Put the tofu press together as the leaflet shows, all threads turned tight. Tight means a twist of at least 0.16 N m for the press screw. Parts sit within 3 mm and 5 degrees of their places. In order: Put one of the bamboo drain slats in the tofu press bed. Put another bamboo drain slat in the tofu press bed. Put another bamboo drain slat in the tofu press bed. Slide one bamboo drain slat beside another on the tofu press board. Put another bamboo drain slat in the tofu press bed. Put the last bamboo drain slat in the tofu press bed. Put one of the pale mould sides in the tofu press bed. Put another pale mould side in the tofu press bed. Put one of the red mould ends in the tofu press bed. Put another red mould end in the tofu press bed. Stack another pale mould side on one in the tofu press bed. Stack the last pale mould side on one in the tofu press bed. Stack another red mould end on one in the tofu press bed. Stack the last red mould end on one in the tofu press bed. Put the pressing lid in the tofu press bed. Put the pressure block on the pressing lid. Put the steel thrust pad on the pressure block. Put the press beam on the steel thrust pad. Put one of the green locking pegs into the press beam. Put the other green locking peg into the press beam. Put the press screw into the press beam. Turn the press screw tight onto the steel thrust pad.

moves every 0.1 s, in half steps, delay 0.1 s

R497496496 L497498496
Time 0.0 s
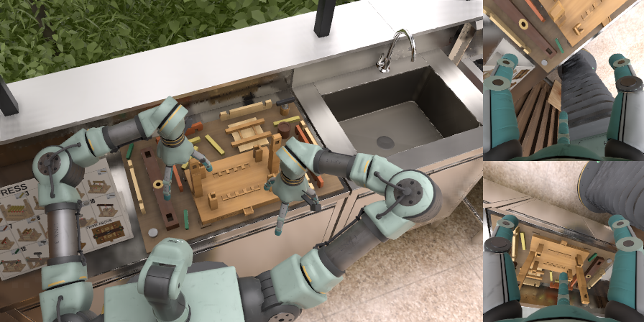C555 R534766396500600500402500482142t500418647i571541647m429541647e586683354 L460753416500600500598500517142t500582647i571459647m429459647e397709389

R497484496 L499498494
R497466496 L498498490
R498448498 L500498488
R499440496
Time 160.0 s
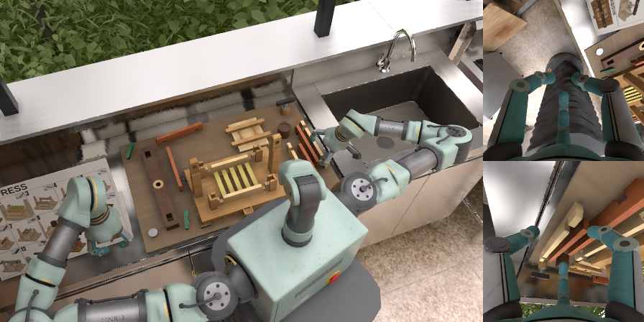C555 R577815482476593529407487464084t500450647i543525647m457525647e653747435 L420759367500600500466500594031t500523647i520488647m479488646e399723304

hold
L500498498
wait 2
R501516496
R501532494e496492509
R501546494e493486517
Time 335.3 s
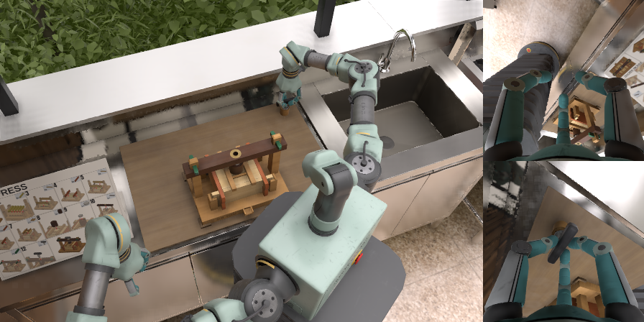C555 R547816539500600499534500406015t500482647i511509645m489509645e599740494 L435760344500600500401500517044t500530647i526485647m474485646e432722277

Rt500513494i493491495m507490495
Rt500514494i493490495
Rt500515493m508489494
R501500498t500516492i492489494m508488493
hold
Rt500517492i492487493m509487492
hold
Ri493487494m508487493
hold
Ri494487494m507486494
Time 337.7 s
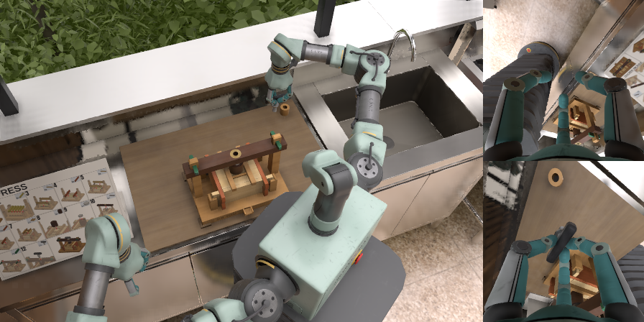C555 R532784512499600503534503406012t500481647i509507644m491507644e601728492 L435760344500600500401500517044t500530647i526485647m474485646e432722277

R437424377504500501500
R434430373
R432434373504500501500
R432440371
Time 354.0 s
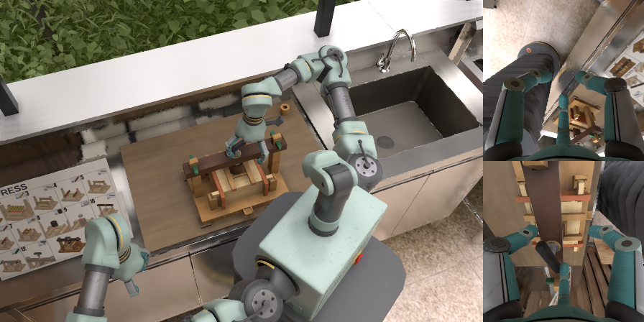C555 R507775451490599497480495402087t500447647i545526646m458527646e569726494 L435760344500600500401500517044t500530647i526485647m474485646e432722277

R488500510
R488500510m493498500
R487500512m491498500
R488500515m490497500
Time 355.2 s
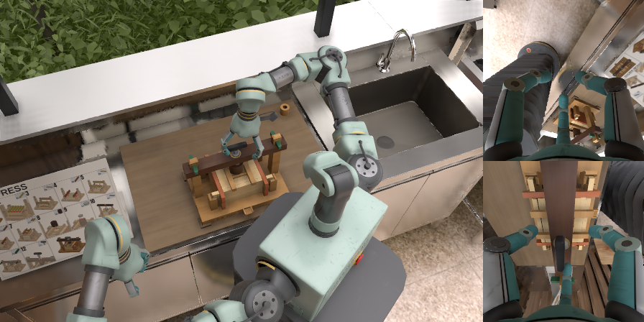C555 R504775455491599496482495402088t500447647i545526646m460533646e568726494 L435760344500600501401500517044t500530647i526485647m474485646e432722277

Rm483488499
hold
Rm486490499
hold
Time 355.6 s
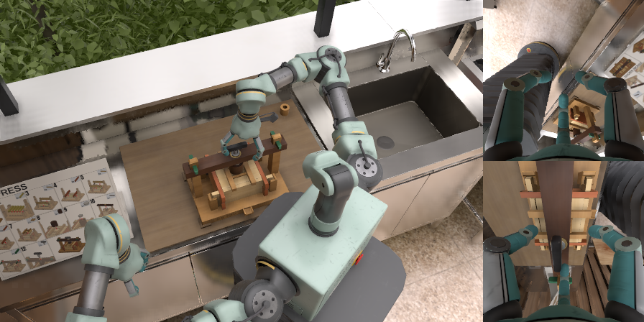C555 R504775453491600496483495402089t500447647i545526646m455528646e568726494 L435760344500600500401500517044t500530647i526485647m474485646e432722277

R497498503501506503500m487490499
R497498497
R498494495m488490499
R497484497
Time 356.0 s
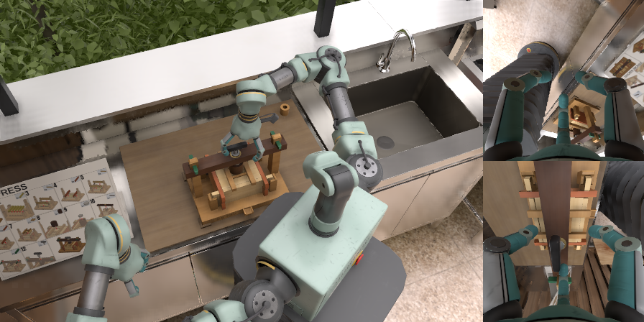C555 R504775452491599497482495402089t500447647i545526646m453525646e567726494 L435760344500600500401500517044t500530647i526485647m474485646e432722277

R498472499
R499458502m491493499
R514452509500502500500m493493499
R542450526501494498500m495493499
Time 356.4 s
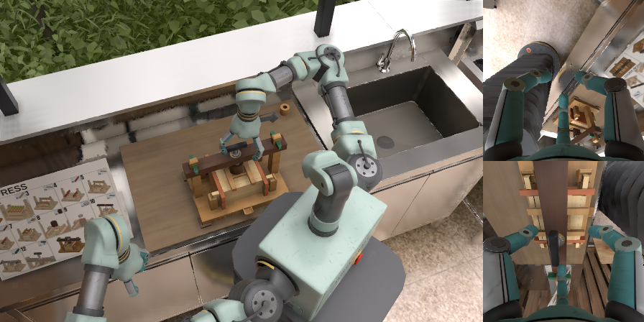C555 R503771452490599497482495402092t500448647i545526646m446521646e567723493 L435760344500600500401500517044t500530647i526485647m474485646e432722277

R577458539501486496500m503500500
R607464552504478495500m508504501
R624470558505472493500m508505501
R629474562505470493500m507505500
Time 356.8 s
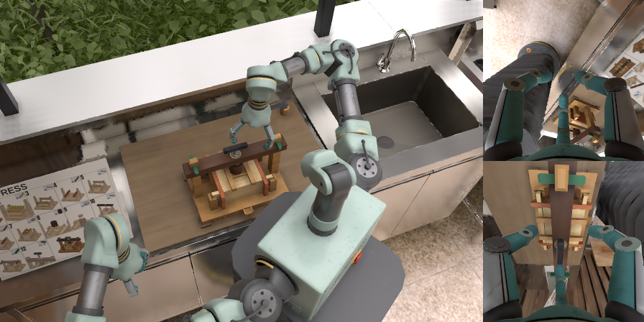C555 R516765459493600498491497400089t500448647i545526646m451522647e581720493 L435760344500600500401500517044t500530647i526485647m474485646e432722277

R630474565505468491500
R626476563505470491500m502502500
R617478558505472493500
R598482547505476493500
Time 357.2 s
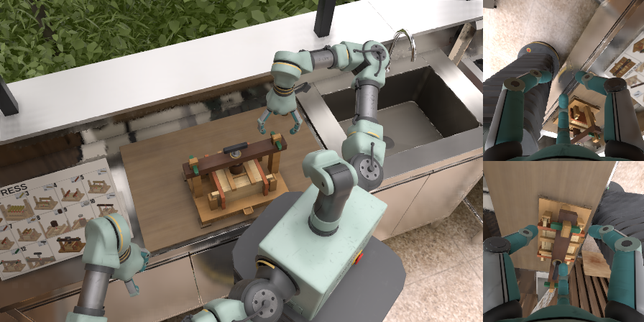C555 R536761469497600499507499400088t500448647i545526646m455526647e602720491 L435760344500600500401500517044t500530647i526485647m474485646e432722277

R573486533502482494500
hold
hold
hold
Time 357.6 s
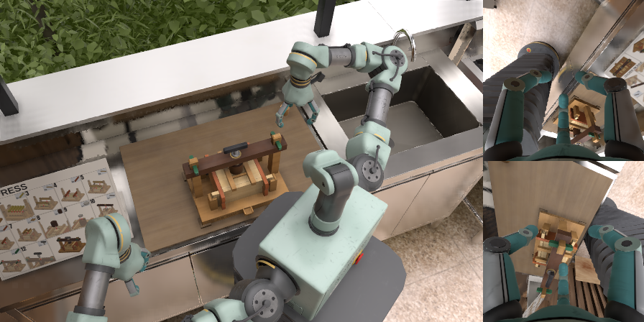C555 R545760474499600500514500401088t500448647i545526646m455526647e611721488 L435760344500600500401500517044t500530647i526485647m474485646e432722277

hold
R503498499
R503498499
hold
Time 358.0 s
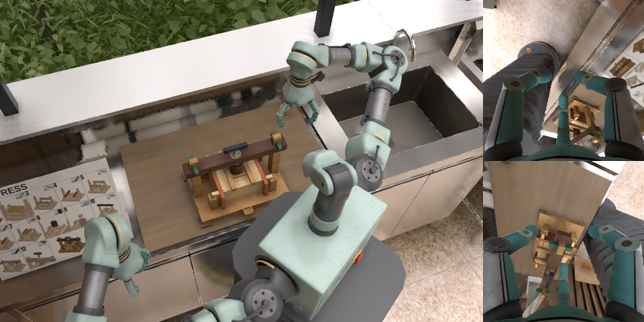C555 R545760474499600500514500401088t500448647i545526646m455526647e611721488 L435760344500600500401500517044t500530647i526485647m474485646e432722277

hold
hold
hold
hold
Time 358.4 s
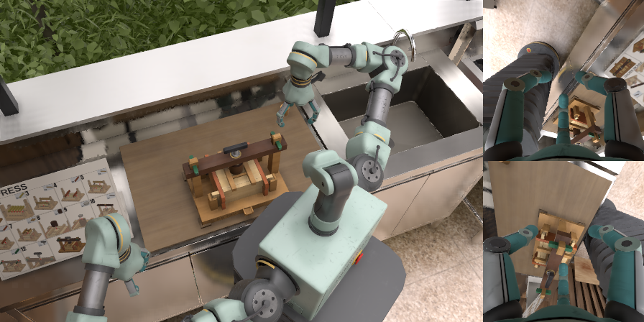C555 R545760474499600500514500401088t500448647i545526646m455526647e611721488 L435760344500600500401500517044t500530647i526485647m474485646e432722277

hold
hold
hold
hold
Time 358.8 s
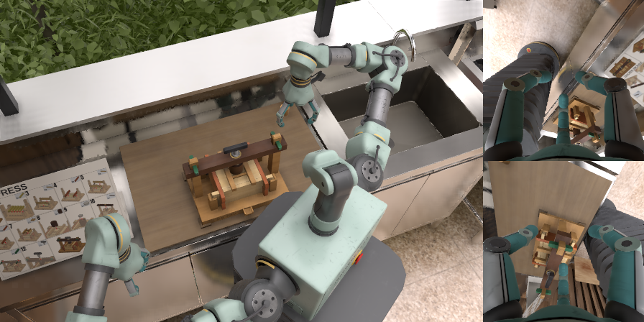C555 R545760474499600500514500401088t500448647i545526646m455526647e611721488 L435760344500600500401500517044t500530647i526485647m474485646e432722277

done
